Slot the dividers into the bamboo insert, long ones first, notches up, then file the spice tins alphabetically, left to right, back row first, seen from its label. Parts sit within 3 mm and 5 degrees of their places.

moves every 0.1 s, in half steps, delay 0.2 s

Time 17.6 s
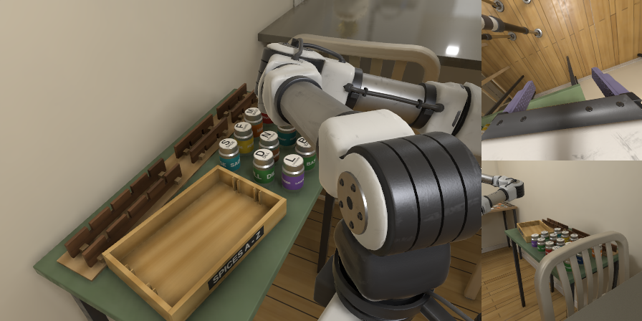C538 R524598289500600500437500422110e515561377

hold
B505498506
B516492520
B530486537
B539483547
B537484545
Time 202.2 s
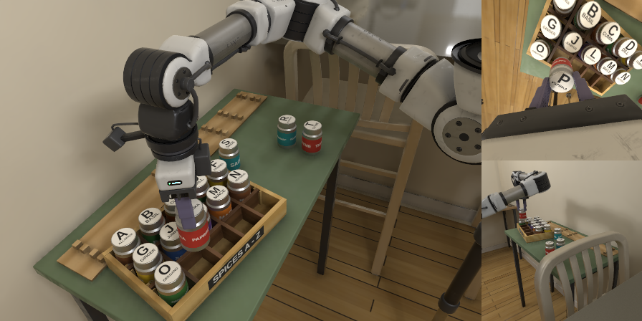C538 R474605348500600500491500600043e523551425

hold
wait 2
R501512502
R500528500
R498542501
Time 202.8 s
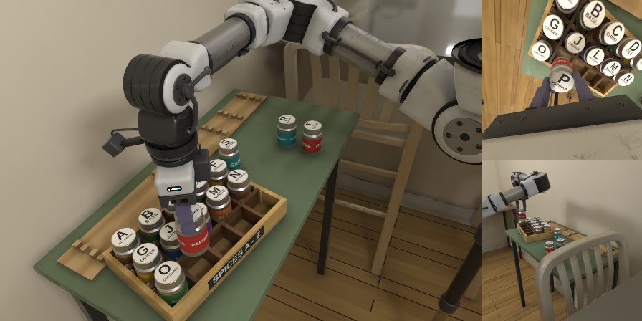C538 R474606347500600500491500600043e523551424

R500548500
R500548500500502500500
R500542500
R500538500
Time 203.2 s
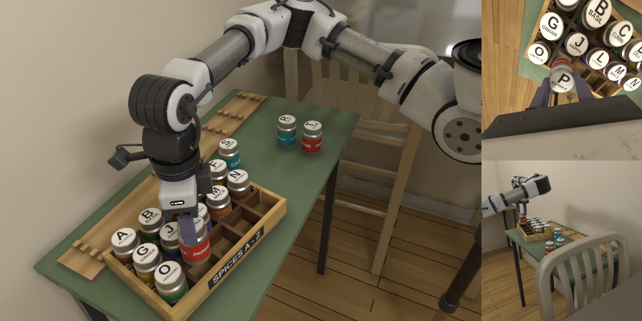C538 R474614348500600500491500600043e522555425

R500538500
R500536500
R500532500
R500524500
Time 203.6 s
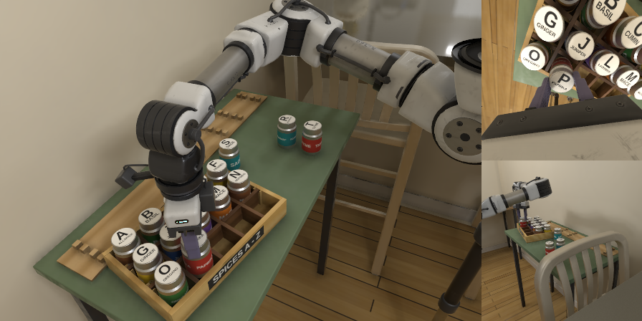C538 R474623348500600500492500600043e521559425

R500516500500500500515
R500508500
hold
hold
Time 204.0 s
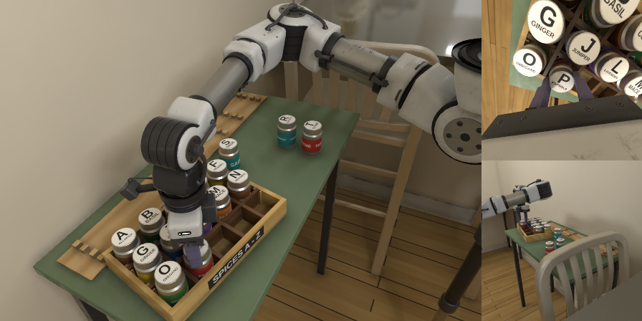C538 R474628348500600500492500600043e520561425

hold
hold
R500486500
R501472502
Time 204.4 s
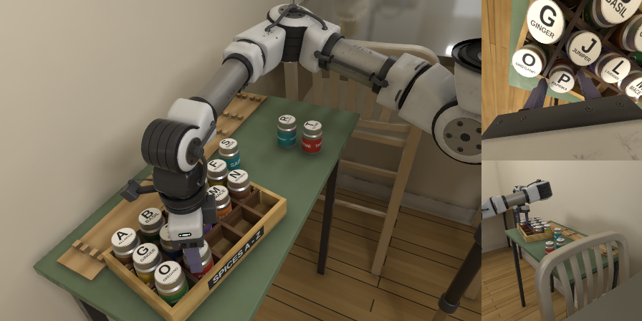C538 R474628348500600500492500600058e520561425

R507454515
R516448533500498500500
R529458562500496500500
R542476587500494500500e572498566
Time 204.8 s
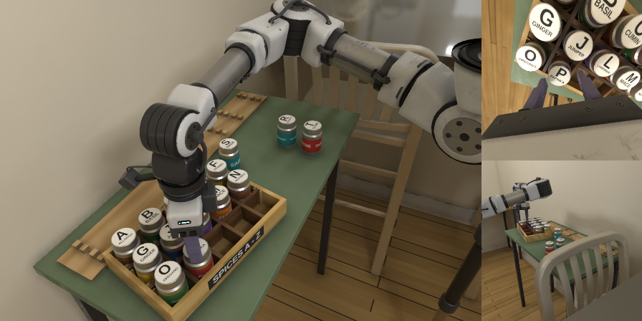C538 R475622350500600500492500600058e522559426

R547490598500494500500
R548498600500492500500
R549502602501492497500
R549500602501492497500
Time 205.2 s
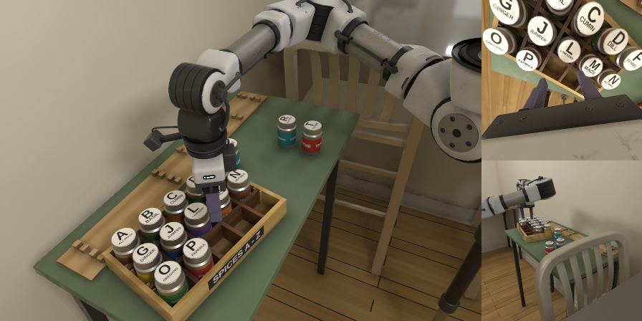C538 R483617367499600500488500599058e535557438

R548500600502492499500
R548500600502492499500
R548500600502492499500
R549500602500492500500
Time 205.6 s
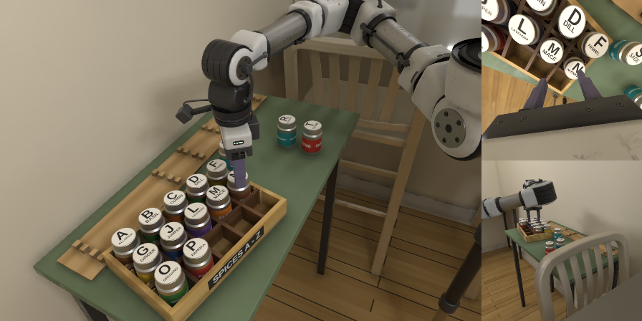C538 R493617388500600500481500598058e556559450

R550502601500492500500e601522520
R550502601502492499500e597520513
R548500600502492499500e591522507
R548498600502492499500e591520503
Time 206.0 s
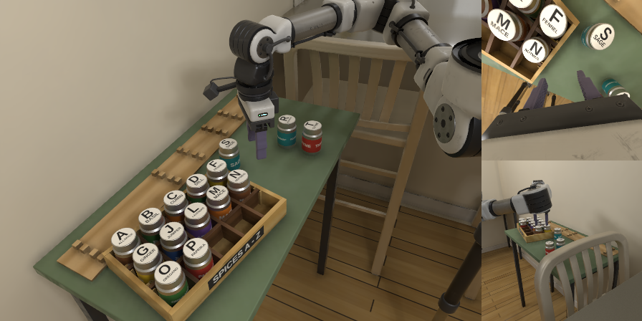C538 R503617409500600500476500597058e578562456

R549500599501492497500e585512497
R548502600501492497500e576512493
R543504593500494500500
R540506584500496500500
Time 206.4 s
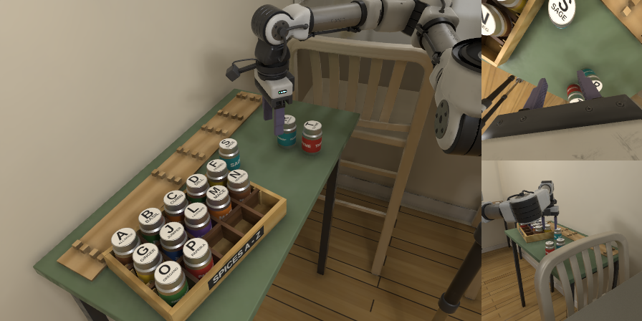C538 R513617430501600501470500595058e597566457

R535512568
R525516552502498499500
R513518529
R506516513
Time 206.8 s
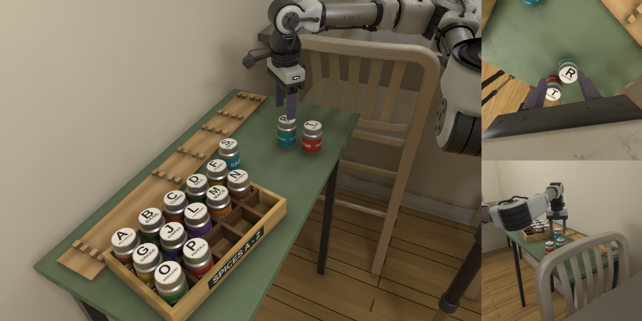C538 R521619447501600500467500594058e610569455

R502510503
hold
hold
hold
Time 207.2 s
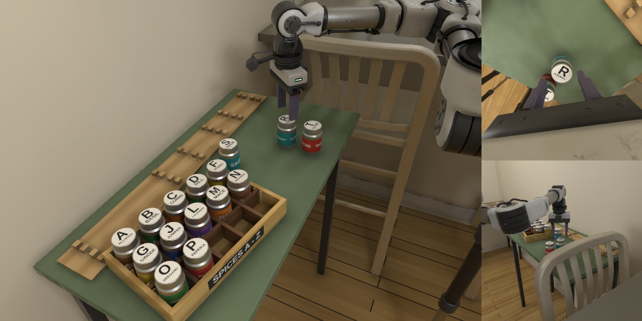C538 R522622449501600501467499594058e612571455

hold
R500512500
R500526500
R500536500
R498538501500500500476
R498530501
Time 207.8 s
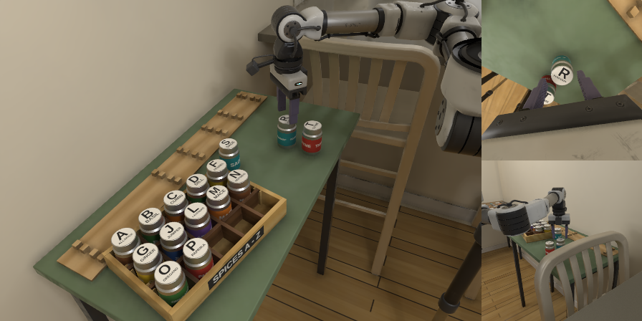C538 R522625449501600501466499594058e612572455

R500518500
R500508500
hold
hold
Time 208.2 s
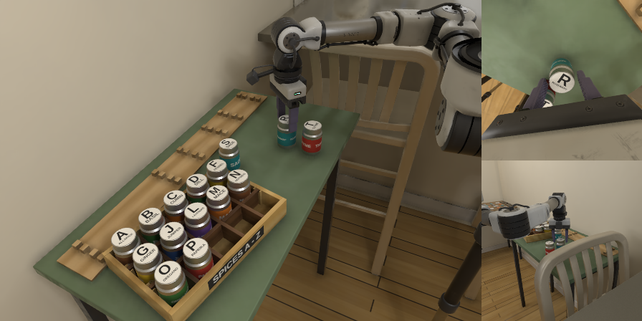C538 R522630449501600501466499594054e612575455

R500500500
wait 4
R500488500
R500470500
R502442499
R501418497
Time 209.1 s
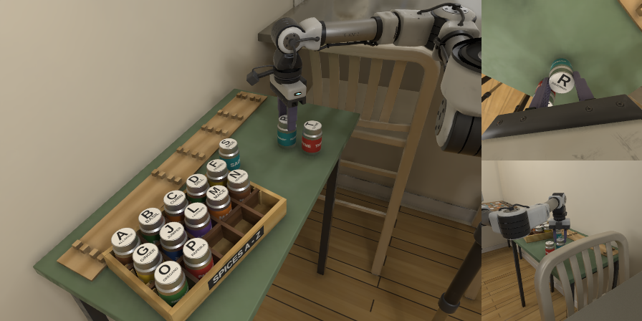C538 R522630449501600501466499594043e612575455

R495404489500502500500
R489406474500504500500e484432493
R476426446500506500500e473422491
R465450421500506500500e459436495
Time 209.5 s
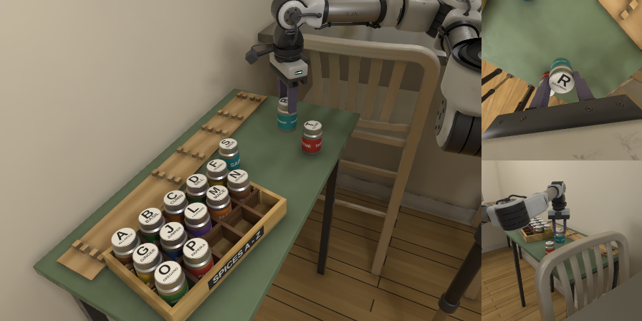C538 R522614449501600501467499594043e612567454

R458474406500506500500
R458490401500508500500
R457498400498508501500e427492507
R454500399498508501500e419494506
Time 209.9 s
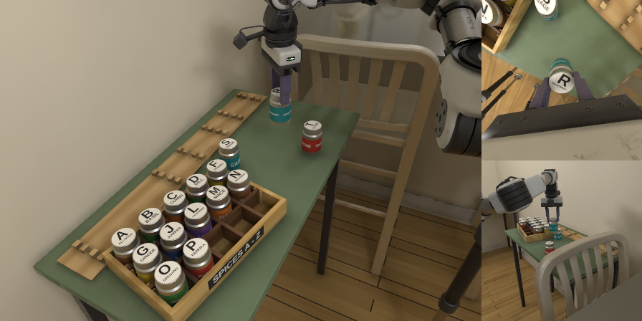C538 R515603434501600501471499596043e603554453

R454502399498508501500e415486499
R456502398498508501500
R457500400498508501500
R457498400500508500500e405480479
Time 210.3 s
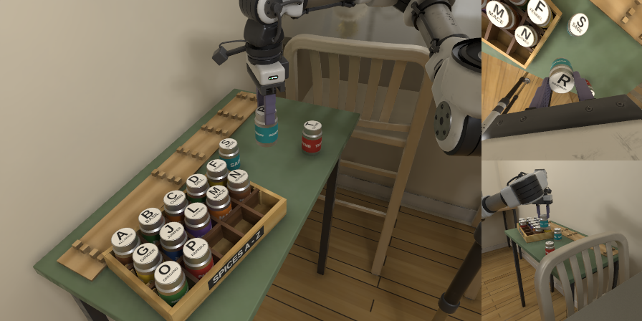C538 R506603413501600501477499597043e587551454

R457498400500508500500e401490477
R457500400498508501500e395510475
R455500401498508501500e393520472
R455500401498508501500e396512461
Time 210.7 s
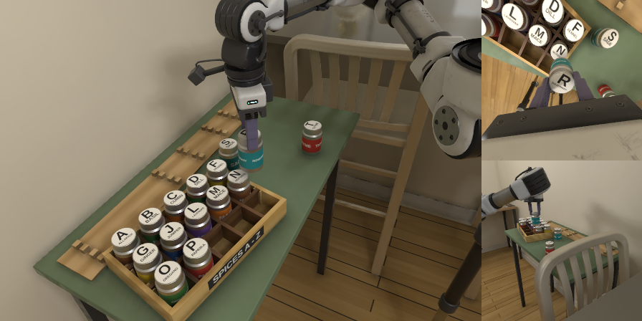C538 R498603392501600501483499599043e567546450

R459502408500506500500
R465504416500506500500
R471508431
R477512448
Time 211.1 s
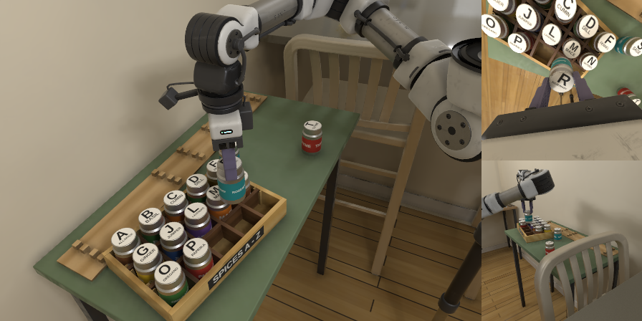C538 R489603371501600501489500599043e545548442

R487514471
R493514485
hold
hold
